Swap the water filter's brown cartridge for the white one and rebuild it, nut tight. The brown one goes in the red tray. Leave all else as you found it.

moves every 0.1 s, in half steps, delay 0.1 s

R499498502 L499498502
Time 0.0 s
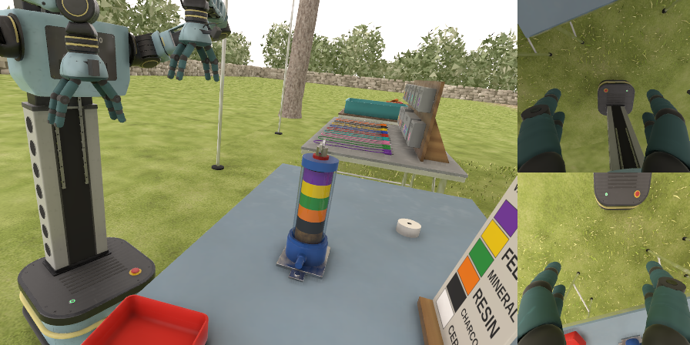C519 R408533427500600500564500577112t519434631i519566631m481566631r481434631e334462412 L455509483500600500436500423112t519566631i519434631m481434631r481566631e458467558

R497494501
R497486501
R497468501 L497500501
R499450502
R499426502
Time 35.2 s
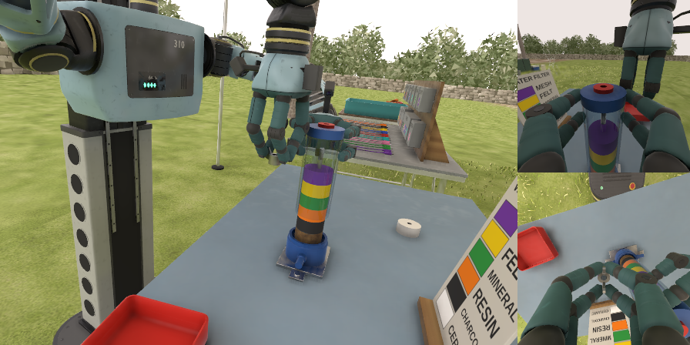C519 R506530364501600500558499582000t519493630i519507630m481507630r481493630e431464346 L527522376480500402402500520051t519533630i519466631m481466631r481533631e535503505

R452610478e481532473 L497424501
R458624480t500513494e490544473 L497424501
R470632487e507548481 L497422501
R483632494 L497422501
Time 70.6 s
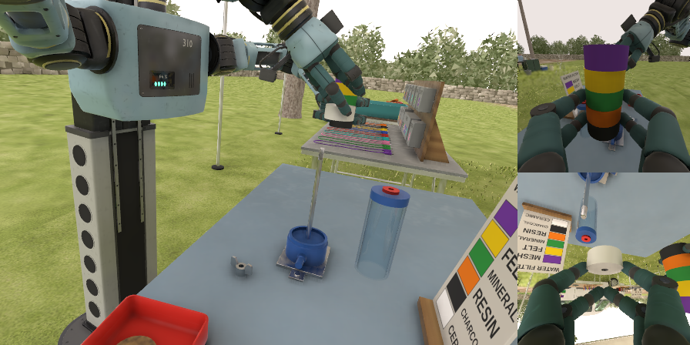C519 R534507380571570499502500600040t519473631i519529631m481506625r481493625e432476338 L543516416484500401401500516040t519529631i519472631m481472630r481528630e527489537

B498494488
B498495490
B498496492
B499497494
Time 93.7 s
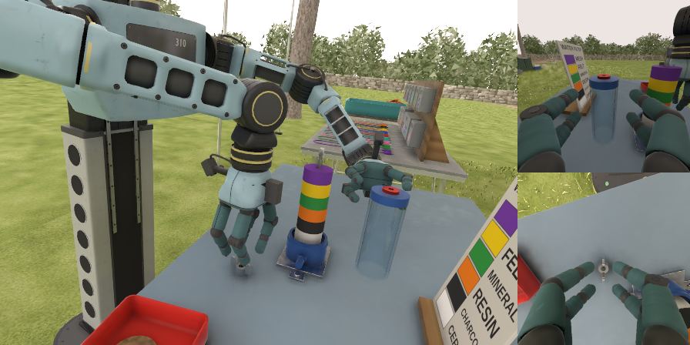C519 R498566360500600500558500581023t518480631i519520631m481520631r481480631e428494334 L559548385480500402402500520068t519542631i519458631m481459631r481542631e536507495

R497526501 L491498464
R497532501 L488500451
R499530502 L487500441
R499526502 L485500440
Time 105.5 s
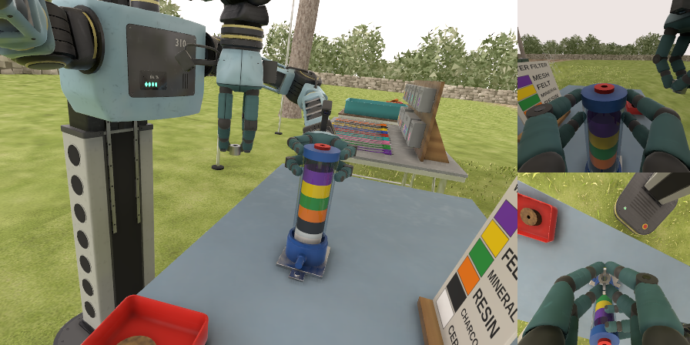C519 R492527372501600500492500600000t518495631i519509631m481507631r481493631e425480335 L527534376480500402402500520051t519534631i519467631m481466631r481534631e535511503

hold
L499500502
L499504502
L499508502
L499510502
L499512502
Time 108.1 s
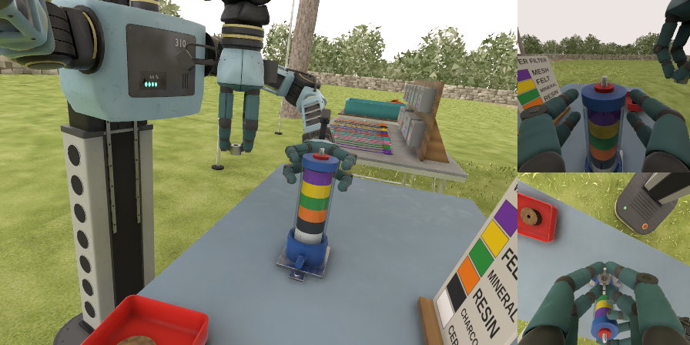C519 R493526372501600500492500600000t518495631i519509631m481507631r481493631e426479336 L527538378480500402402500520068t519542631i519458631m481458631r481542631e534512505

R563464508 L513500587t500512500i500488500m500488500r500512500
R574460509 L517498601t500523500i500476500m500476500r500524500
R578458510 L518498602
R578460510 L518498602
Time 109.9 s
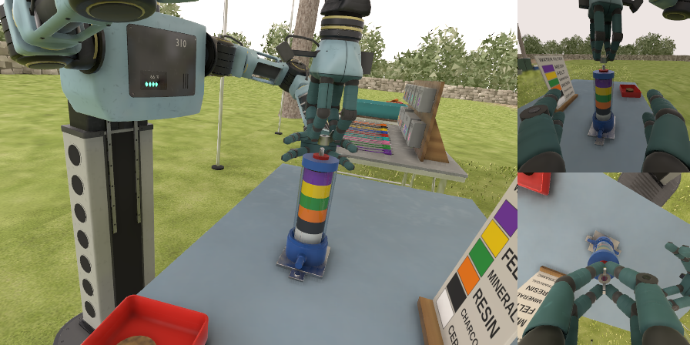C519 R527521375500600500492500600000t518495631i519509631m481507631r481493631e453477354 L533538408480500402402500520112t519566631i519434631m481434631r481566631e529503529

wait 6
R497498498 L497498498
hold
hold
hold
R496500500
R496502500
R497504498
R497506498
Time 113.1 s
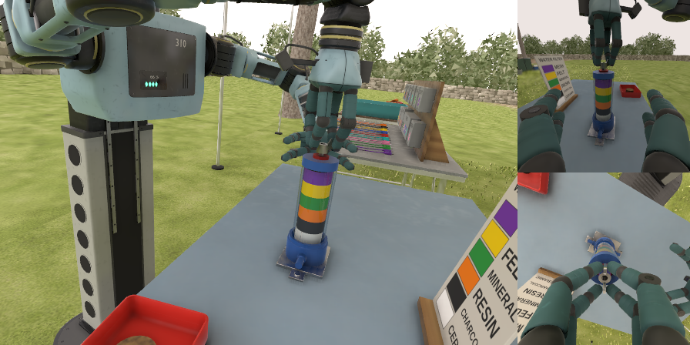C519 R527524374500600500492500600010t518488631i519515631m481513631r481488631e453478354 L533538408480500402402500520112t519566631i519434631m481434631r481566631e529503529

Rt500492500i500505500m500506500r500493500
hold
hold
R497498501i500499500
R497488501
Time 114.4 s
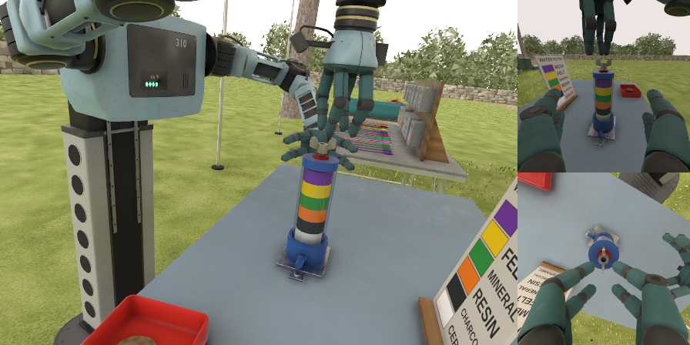C519 R532517375500600500492500600023t518480631i519519631m481519631r481481631e457476360 L533538408480500402402500520112t519566631i519434631m481434631r481566631e529503529

hold
hold
Rt500501500
Rt500510501i500498502m500497502r500503502
Rt500524500i500496506m500496506r500503506
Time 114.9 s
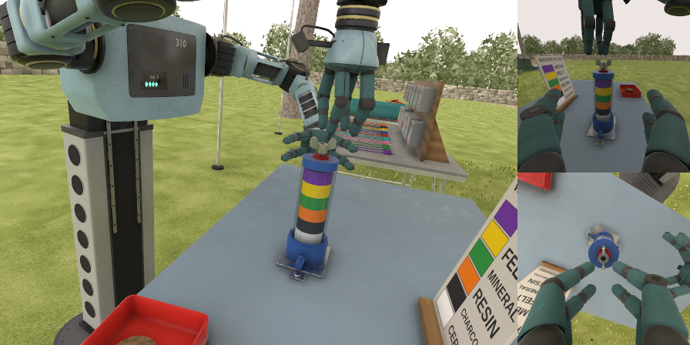C519 R532517375500600500492500600021t518482632i519519632m481519631r481481631e457476360 L533538408480500402402500520112t519566631i519434631m481434631r481566631e529503529

Rt500541494i500493507m500493508r500507508
Rt500545486i500492506m500492506r500508507
hold
Rt500522487m500496501
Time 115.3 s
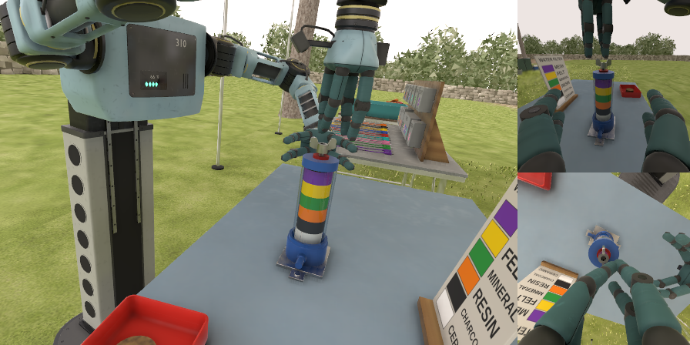C519 R532517375500600500492500600000t518517630i519526641m481512639r481487640e457476360 L533538408480500402402500520112t519566631i519434631m481434631r481566631e529503529

Rt500517487i500491500m500497500r500503499
Rt498510492i500486498m500498498r500507497
Rt494501497i500484490m500499490r500501490
Rt487486502i500484476m500500477r500498477
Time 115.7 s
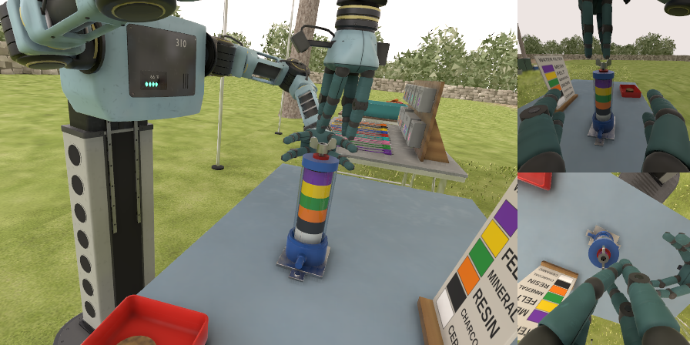C519 R532517375500600500492500600000t517518629i519528640m481509637r481494637e457476360 L533538408480500402402500520112t519566631i519434631m481434631r481566631e529503529

Rt486482502i500487470m500504470r500493472
Rt489484502i500490471m500504474r500495476
Rt495492501i500497484r500496485
Rt497498500i500499490m500501493r500498494
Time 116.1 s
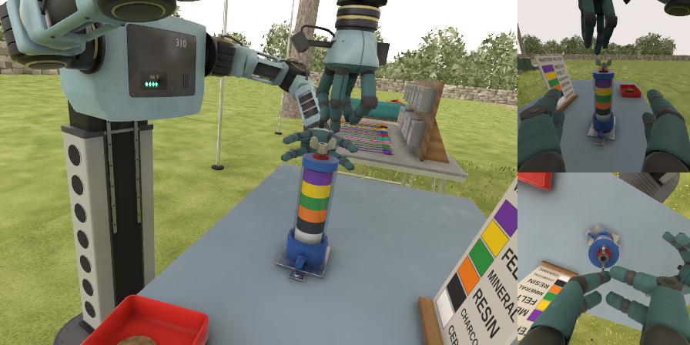C519 R532517375500600500492500600000t503501631i519514611m481511609r481489611e457476360 L533538408480500402402500520112t519566631i519434631m481434631r481566631e529503529

Rm500501497r500497497
R495500497t499500500r500499497
R487500490t499499500m500501499r500500497
R479504480t499499501i500500499
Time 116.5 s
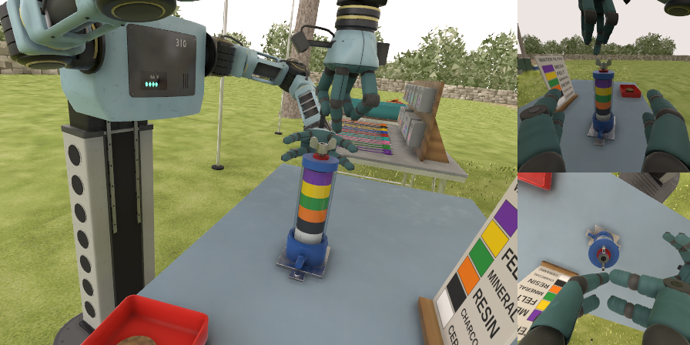C519 R531517375500600500492500600000t502501631i519514607m481512606r481487607e457476359 L533538408480500402402500520112t519566631i519434631m481434631r481566631e529503529

R470510473t499500501i500499499
R467520469
R475528476
R484530488
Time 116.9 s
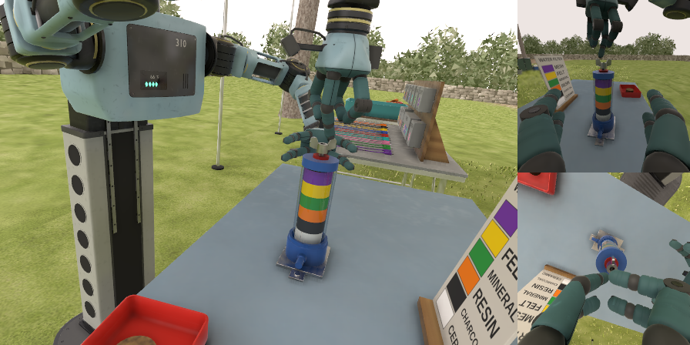C519 R527520370500600500492500600000t501500633i519513606m481512606r481488606e453477354 L533538408480500402402500520112t519566631i519434631m481434631r481566631e529503529

R486522501
R479512508
R475504515
R473500521
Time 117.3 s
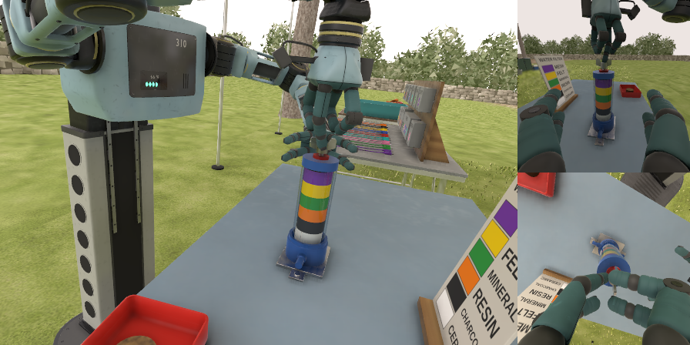C519 R524523371500600500492500600000t501500633i519513606m481512606r481488606e450478351 L533538408480500402402500520112t519566631i519434631m481434631r481566631e529503529

R480498533
R490498540
R504500544t500501500
R519500542
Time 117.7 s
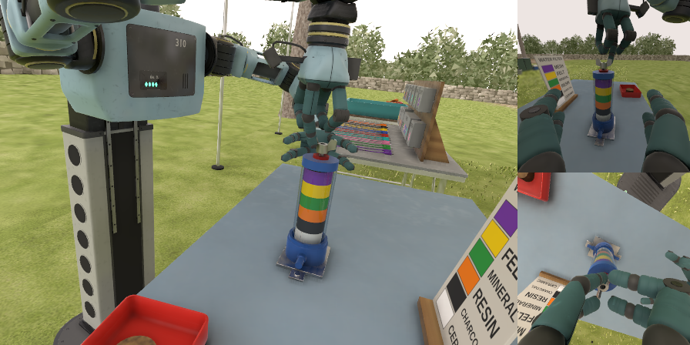C519 R522523376500600500492500600000t501497634i519513606m481512606r481488606e451478351 L533538408480500402402500520112t519566631i519434631m481434631r481566631e529503529

R534500529t501504498
R541500513
R543500495
R537500478t499501499
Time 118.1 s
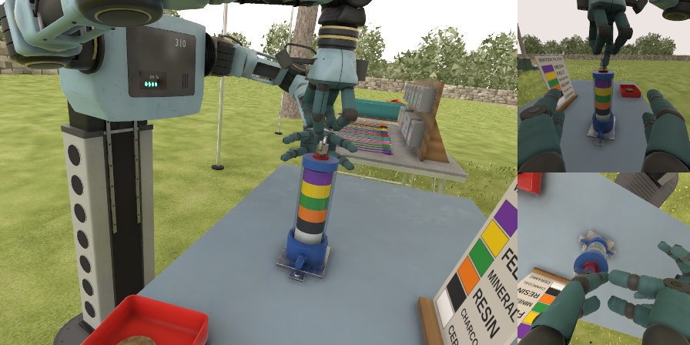C519 R529523380499600500492500600000t502502632i519513606m481512606r481488606e456478357 L533538408480500402402500520112t519566631i519434631m481434631r481566631e529503529

R524500463
R509500454t499500499
R491500453t499498500
R476500458t499496501
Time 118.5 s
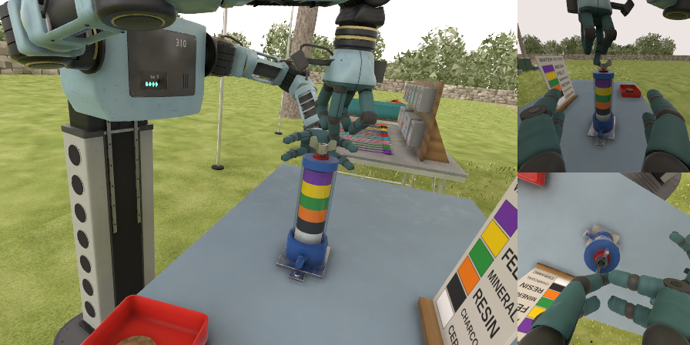C519 R532523374500600500492500600000t502506629i519513606m481512606r481488606e457479358 L533538408480500402402500520112t519566631i519434631m481434631r481566631e529503529

R462500470t498494503
R453500486t498493503
R451500503
R455500520t499497501
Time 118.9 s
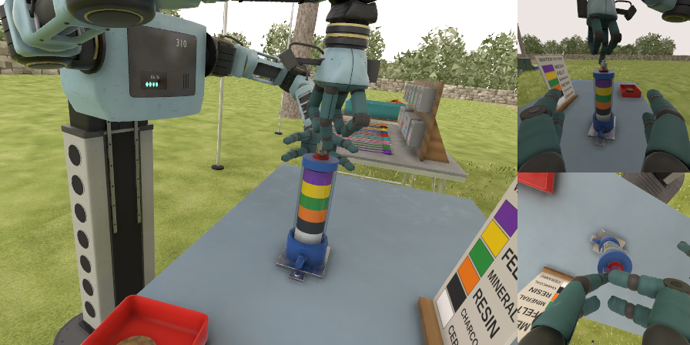C519 R526523370500600500492500600000t501499633i519513606m481512606r481488606e451478352 L533538408480500402402500520112t519566631i519434631m481434631r481566631e529503529

R468500534e487492490
R483500544
R501500545t500503498
R516500543
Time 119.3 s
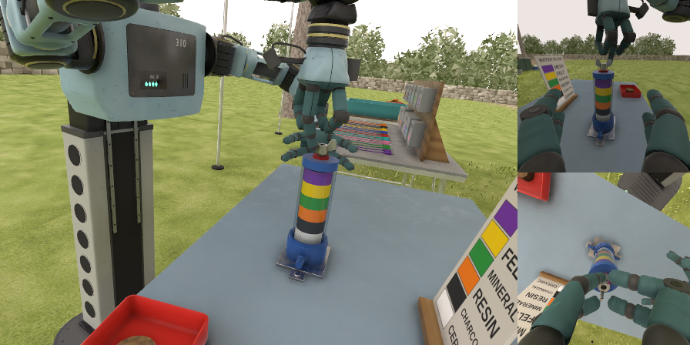C519 R522523376500600500492500600002t501495634i519513606m481512606r481488606e450477351 L533538408480500402402500520112t519566631i519434631m481434631r481566631e529503529

R530500532t500505497
R541498517
R543500498
R539500481t499503499
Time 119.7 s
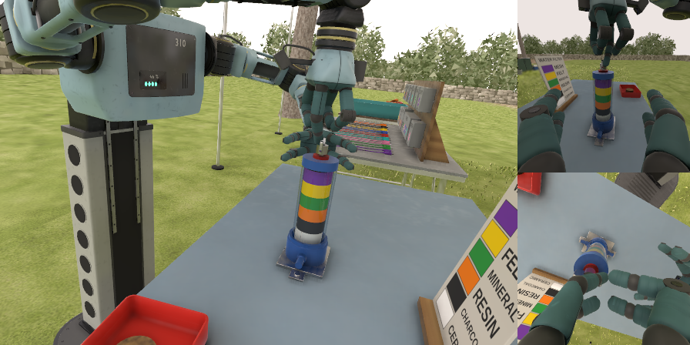C519 R528523380499600500492500600000t502500632i519513606m481512606r481488606e456477357 L533538408480500402402500520112t519566631i519434631m481434631r481566631e529503529

R528500465t499503499
R514500457t499502499
R496500453t499499500
R479502457t499497501
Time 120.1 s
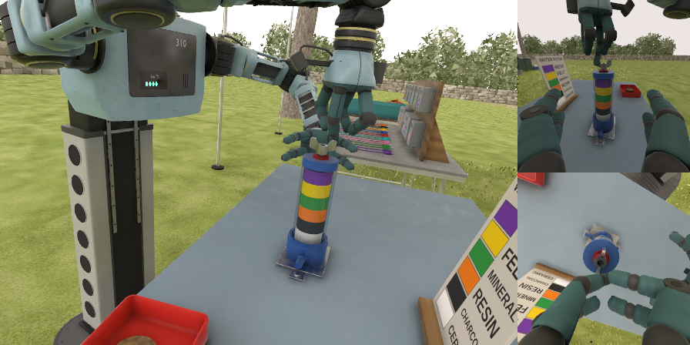C519 R532523374500600500492500600000t502507629i519513606m481512606r481488606e457478359 L533538408480500402402500520112t519566631i519434631m481434631r481566631e529503529

R464502467t499495502
R454500479
R450500498t499494503
R453498516t499495502
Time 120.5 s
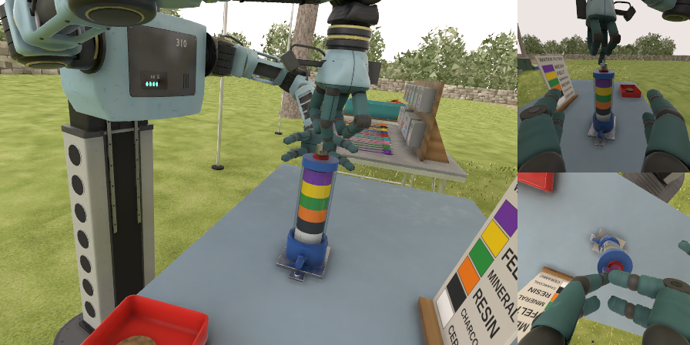C519 R526524370500600500492500600000t501501632i519513606m481512606r481488606e452478352 L533538408480500402402500520112t519566631i519434631m481434631r481566631e529503529

R463498534t499496502
R479498543
R498500546t499499500
R514500543t500503498
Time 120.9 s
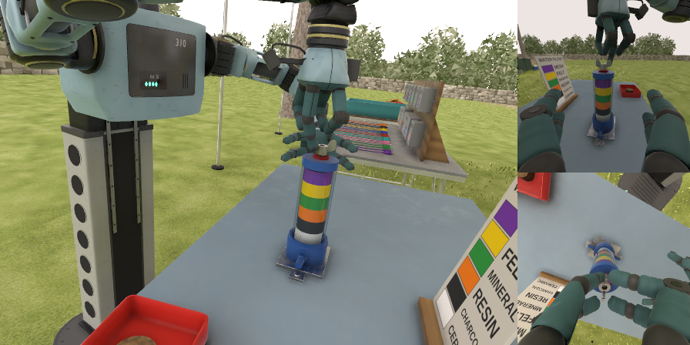C519 R522524376500600500492500600003t500494635i519513606m481512606r481488606e450477351 L533538408480500402402500520112t519566631i519434631m481434631r481566631e529503529

R529500534t500505498
R540502522t499507497
R545502503
R541502485t499504498
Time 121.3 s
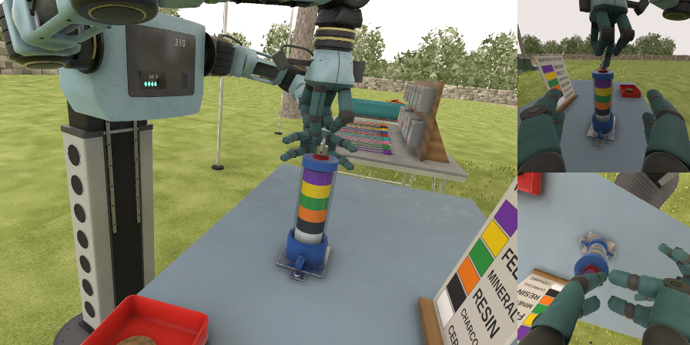C519 R528524380499600500492500600000t501500633i519513606m481512606r481488606e456478357 L533538408480500402402500520112t519566631i519434631m481434631r481566631e529503529

R530500469
R516500458
R498500452
R483500455
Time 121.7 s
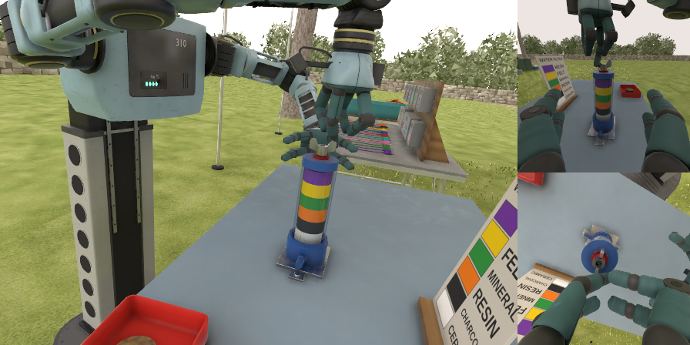C519 R532524375500600500492500600000t501504631i519513606m481512606r481488606e457478359 L533538408480500402402500520112t519566631i519434631m481434631r481566631e529503529

R468500464t499496501
R456500476t499495501
R451500496t499495502
R452500513t499496501
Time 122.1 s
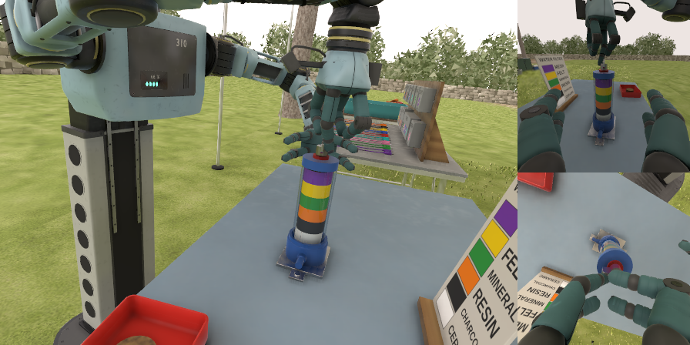C519 R526524370500600500492500600000t501500632i519513606m481512606r481488606e452478352 L533538408480500402402500520112t519566631i519434631m481434631r481566631e529503529

R463498531
R475498538
R486498531t499502499
hold
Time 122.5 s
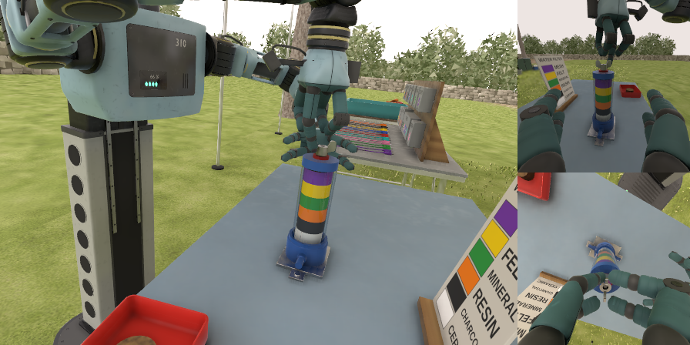C519 R522524375500600500492501600001t501495634i519513606m481512606r481488606e450478350 L533538408480500402402500520112t519566631i519434631m481434631r481566631e529503529

Rt499504498
Rt499505498
R497500501t499506498
R498500503t499506498
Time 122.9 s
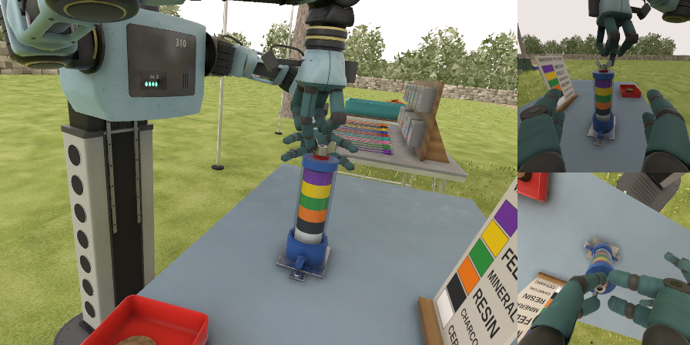C519 R522524376500600500492500600000t501497633i519513606m481512606r481488606e450478350 L533538408480500402402500520112t519566631i519434631m481434631r481566631e529503529

R505500515t499506497
R514500527t499504498
R526500530t500504498
R538498523
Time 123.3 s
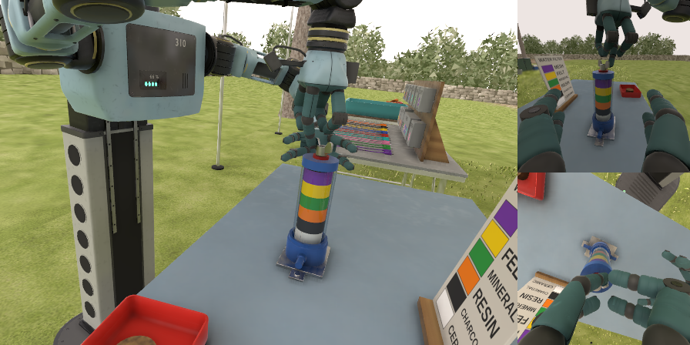C519 R524524379500600500492500600000t501501632i519513606m481512606r481488606e452478353 L533538408480500402402500520112t519566631i519434631m481434631r481566631e529503529

R544498505
R542500488
R531500472
R519500460t499499500
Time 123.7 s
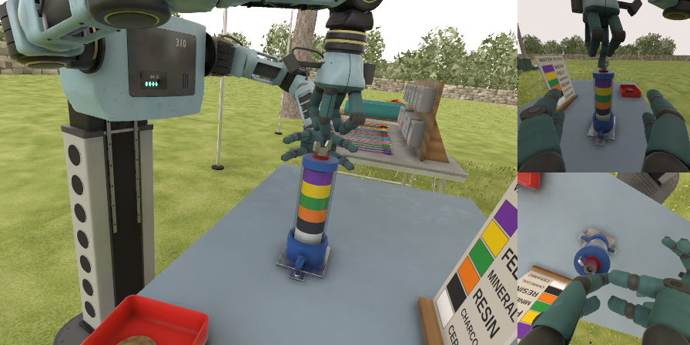C519 R531524378499600500492500600000t501505631i519513606m481512606r481488606e458478359 L533538408480500402402500520112t519566631i519434631m481434631r481566631e529503529

R502500454t499497501
R486500454
R469502463
R457502474t499495502
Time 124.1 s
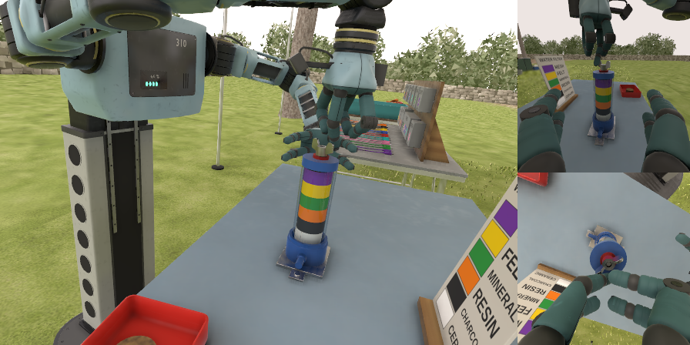C519 R531524372500600500492500600000t501505630i519513606m481512606r481488606e456479356 L533538408480500402402500520112t519566631i519434631m481434631r481566631e529503529

R451500492t499494502
R452498511t499494501
R460498527
R472498539
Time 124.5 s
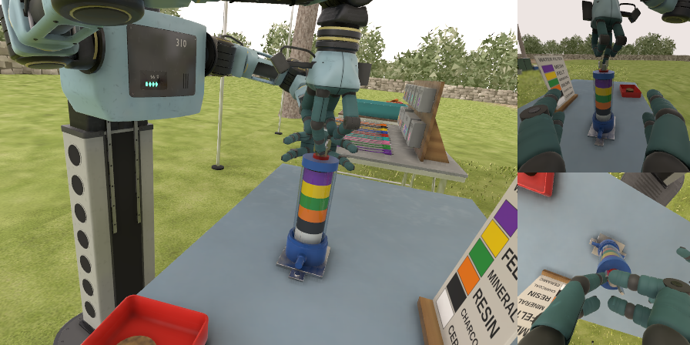C519 R523525372500600500492500600000t501497633i519513606m481512606r481488606e450478350 L533538408480500402402500520112t519566631i519434631m481434631r481566631e529503529

R486498538t499500500
R496500535t499503499
R492500514t499505498
R487498495t500508497
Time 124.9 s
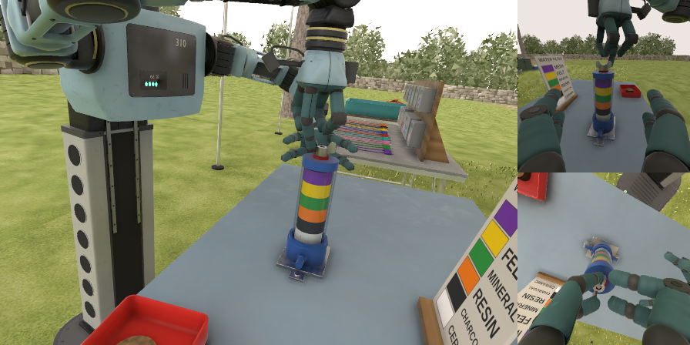C519 R522524377500600499492501600004t501493635i519513606m481512606r481488606e450478351 L533538408480500402402500520112t519566631i519434631m481434631r481566631e529503529

R486490485t500509497
R490480482t500506498
R495468490t499504499
R499462495t500501500
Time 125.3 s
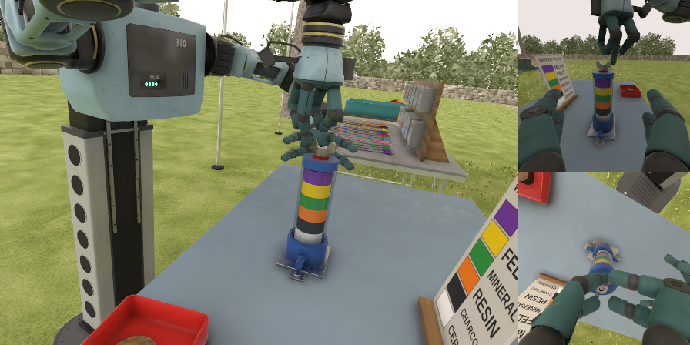C519 R520522374500600500492500600000t501501632i519513606m481512606r481488606e448477349 L533538408480500402402500520112t519566631i519434631m481434631r481566631e529503529

R507470500t500499500
R518482501
R537492501
R552494503
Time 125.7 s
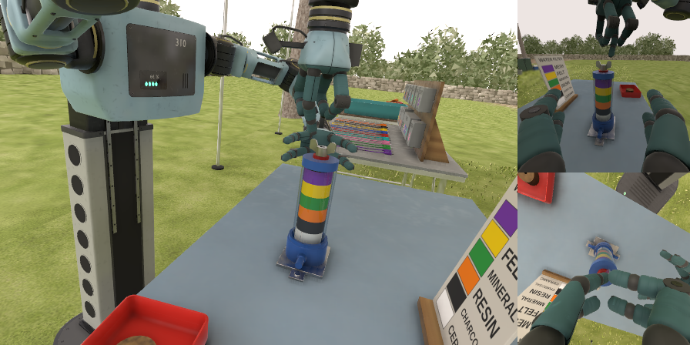C519 R523518374500600500492500600000t501500632i519513606m481512606r481488606e451476352 L533538408480500402402500520112t519566631i519434631m481434631r481566631e529503529

R550496502
R537496504
R520498502
hold
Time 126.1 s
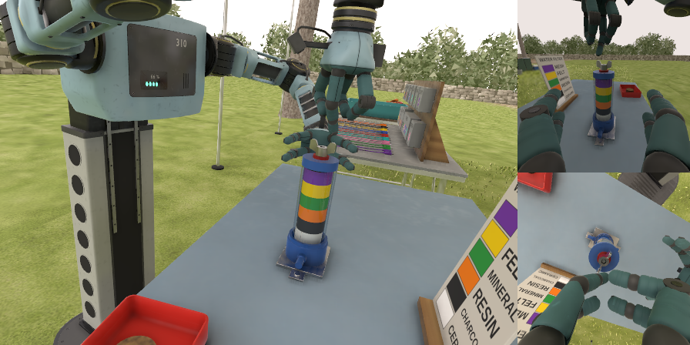C519 R531517375499600500492500600000t501500632i519513606m481512606r481488606e457476359 L533538408480500402402500520112t519566631i519434631m481434631r481566631e529503529

hold
hold
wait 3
Rt501497502i500502503m500502503r500498503
Rt504482505i500512515m500512515r500488515
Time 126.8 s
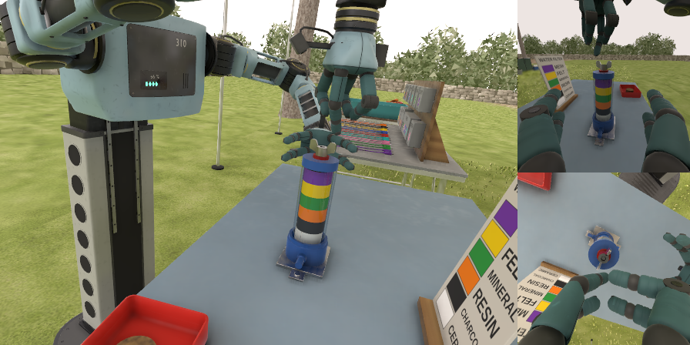C519 R531517375500600500492500600000t501500632i519513606m481513606r481488606e457476359 L533538408480500402402500520112t519566631i519434631m481434631r481566631e529503529

Rt510459506i500532525m500532525r500468525
Rt514443499i500544523m500544523r500456523
Rt513452495i500539514m500540514r500460514
Rt507474495i500525504
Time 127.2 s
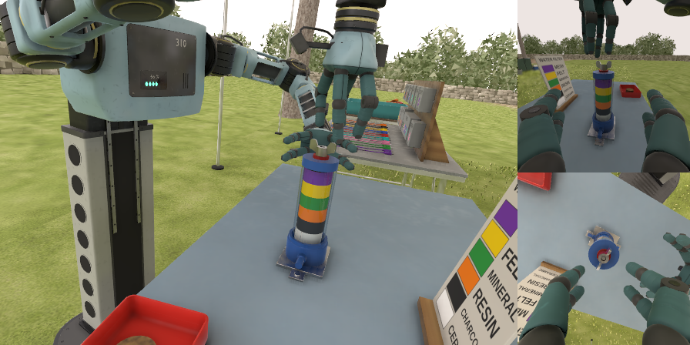C519 R531517375500600500492500600087t514447636i519551632m481551632r481450632e457476359 L533538408480500402402500520112t519566631i519434631m481434631r481566631e529503529

Rt504487495
Ri500508498m500508498r500492498
Rm500505499
R498498499500482500500t501510499i500491499m500490499r500509499
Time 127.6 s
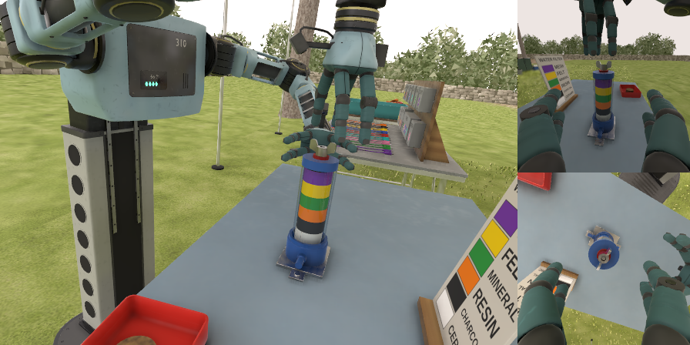C519 R531517375500600500492500600112t518435631i519564632m481564631r481436632e457476359 L533538408480500402402500520112t519566631i519434631m481434631r481566631e529503529

R498498499500448500500m500489500
R498498499500418500500t500511500i500489500r500511500
R496500500500400500500t500511499i500490499m500490499r500510499
R496500500501396498500t500512500i500489500m500490500r500510500
